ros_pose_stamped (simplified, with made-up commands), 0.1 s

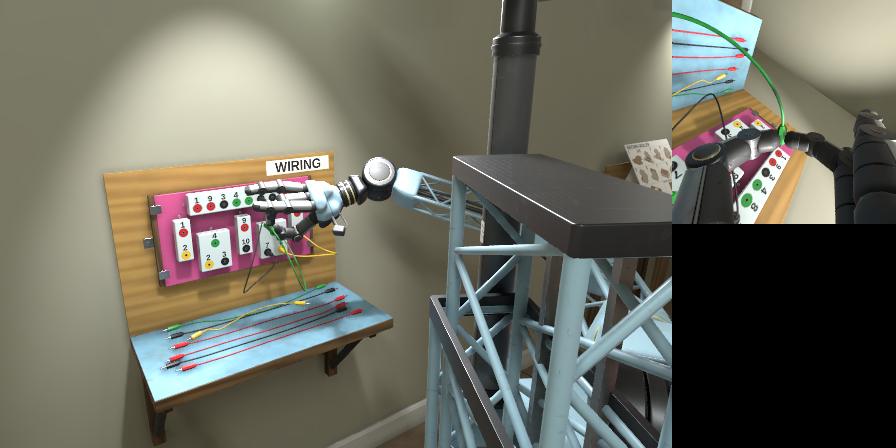R -454 580 1040, -92 -21 -33, -16 -56 81, 4, tips 0 -17 159, 30 103 173, 0 11 161, -30 95 176. Base. Camera -314 -413 1342, 1 96 -29, 100 -2 -1
pose: {position: {x: -0.4545, y: 0.5797, z: 1.0402}, orientation: {x: 0.749, y: -0.321, z: -0.468, w: 0.341}}
gripper: {position: 0.0039}
thumb: {thumb_x: 0.0000, thumb_y: -0.0166, thumb_z: 0.1589}
index: {index_x: 0.0303, index_y: 0.1031, index_z: 0.1733}
middle: {middle_x: 0.0000, middle_y: 0.0106, middle_z: 0.1611}
ring: {ring_x: -0.0303, ring_y: 0.0948, ring_z: 0.1762}
base: {forward: 0.0000, left: 0.0000, turn_left: 0.000}

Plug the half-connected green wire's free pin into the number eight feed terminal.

pose: {position: {x: -0.4539, y: 0.6016, z: 1.0524}, orientation: {x: 0.699, y: -0.391, z: -0.476, w: 0.363}}
gripper: {position: 0.0000}
thumb: {thumb_x: 0.0000, thumb_y: -0.0002, thumb_z: 0.1482}
index: {index_x: 0.0303, index_y: 0.1071, index_z: 0.1705}
middle: {middle_x: 0.0000, middle_y: -0.0148, middle_z: 0.1435}
ring: {ring_x: -0.0303, ring_y: 0.0939, ring_z: 0.1763}
